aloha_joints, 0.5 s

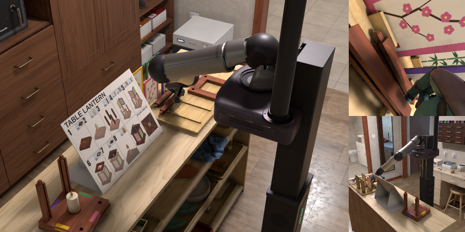R joints -9 111 -57 79 -6 -35 37, 537 -337 890, -1 -57 -82, 100 -1 0, 10, tips 16 28 124, 16 62 126, 6 44 72, -10 40 63, -21 39 57. Torso joints 981. Base. Camera -353 1294 2148, 39 -70 -60, -87 -49 0
[-0.163, 1.939, -0.988, 1.380, -0.100, -0.612, 0.644, 0.10, 0.016, 0.028, 0.124, 0.016, 0.062, 0.126, 0.006, 0.044, 0.072, -0.010, 0.040, 0.063, -0.021, 0.039, 0.057, 0.981, 0.000, 0.000, 0.000]

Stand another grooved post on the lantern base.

[-0.206, 1.648, -0.956, 1.634, -0.390, -0.716, 0.749, 0.00, 0.015, 0.033, 0.123, 0.016, 0.057, 0.124, 0.006, 0.044, 0.070, -0.010, 0.041, 0.062, -0.021, 0.039, 0.055, 0.980, 0.000, 0.000, 0.000]
